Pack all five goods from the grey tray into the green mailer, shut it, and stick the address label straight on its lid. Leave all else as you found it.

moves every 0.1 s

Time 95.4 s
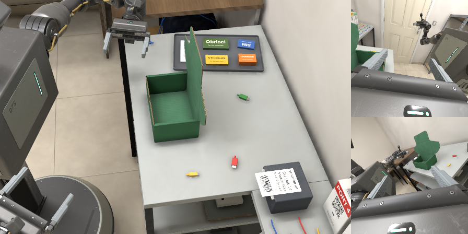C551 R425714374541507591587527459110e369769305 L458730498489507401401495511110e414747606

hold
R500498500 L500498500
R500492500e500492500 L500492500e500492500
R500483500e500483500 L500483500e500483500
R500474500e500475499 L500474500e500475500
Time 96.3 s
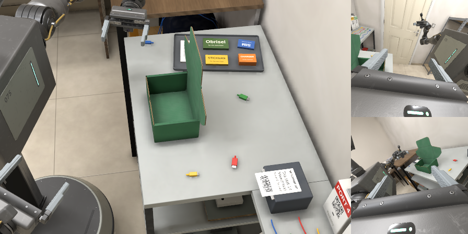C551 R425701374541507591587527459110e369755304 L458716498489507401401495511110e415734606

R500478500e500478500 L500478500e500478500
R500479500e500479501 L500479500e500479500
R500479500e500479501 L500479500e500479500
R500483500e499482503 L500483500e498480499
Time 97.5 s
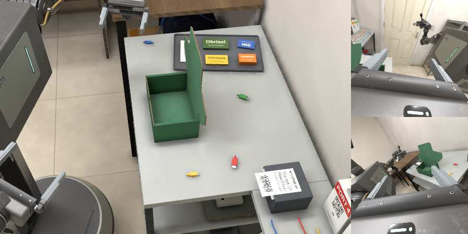C551 R426690374540507591587527460110e369744305 L458705498489507401401495510110e414723606

B500500530
L500500501 B500500549
R501499502 L499500502 B500500562
L499500503 B500500569
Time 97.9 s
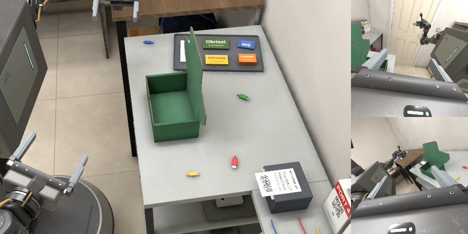C551 R437690384527507596592527472110e387744307 L451705512503507400400495496110e395723611

R500499502 B500500570
B500500567
B500500558
B500500543
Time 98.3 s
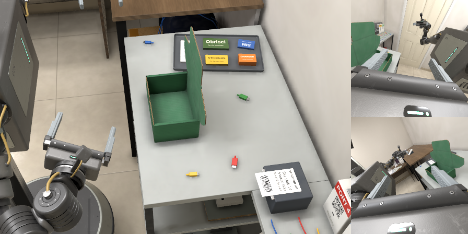C551 R448690398511507599595527488110e414744315 L440705526520507402402495480110e366723615

R500500499 B500500526
R500500498 L501499498 B504500508
B515500500
R501501498 L502500498 B531500498
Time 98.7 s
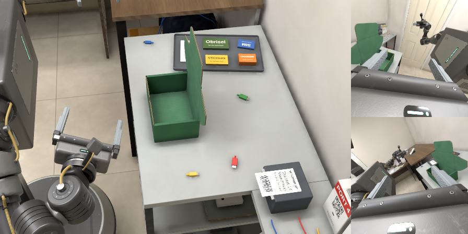C551 R452690402506507600596527492110e423744318 L439705530524507403403496475110e361723616

B543500500
B545500499
B535500500
B519500500
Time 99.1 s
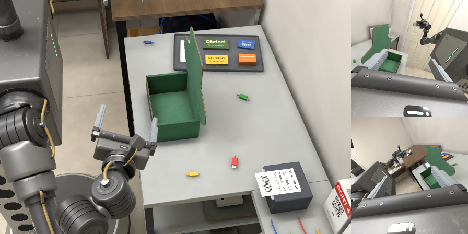C551 R471691405506507600596528492110e439744321 L458706533524507403403494476110e378723618

hold
hold
hold
hold
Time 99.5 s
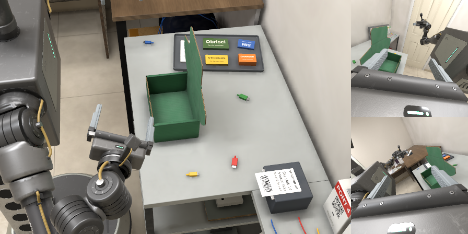C551 R469690405506507600596527492110e440744321 L457705532524507403403495476110e379723619

hold
hold
hold
hold
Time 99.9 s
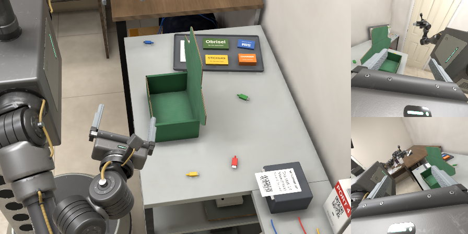C551 R470690405506507600596527492110e440744321 L457705532524507403403495476110e379723619

hold
hold
L504505502502501500464
L508510504504501500500
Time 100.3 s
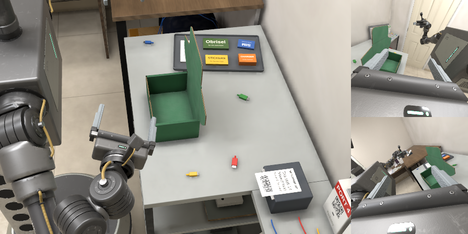C551 R470690405506507600596527492110e440744321 L458706533523508403403495476099e379722619

L514516506507502500500
L519521509509502501500e519484504
L523526512511503501500e531506499
L528533514514504501500e546520495
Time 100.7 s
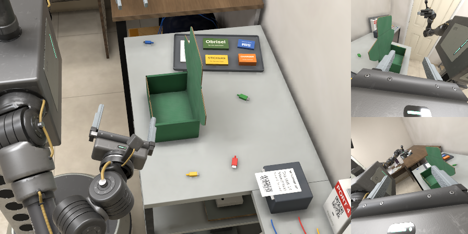C551 R470690405506507600596527492110e440744321 L464713536521518404402497478074e386717620

L533539516517505501500e554516492
L537543518519505501500
L539544519520505501500
L539545519520506501500e555483490
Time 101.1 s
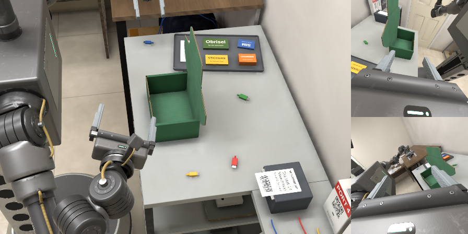C551 R470690405506507600596527492110e440744321 L479731543513542410401500485074e407721617

L538545520521506502500e552473489
L539546521521505502500e549467488
L539545521521505501500e548468484
L539546522521505501500e547467480
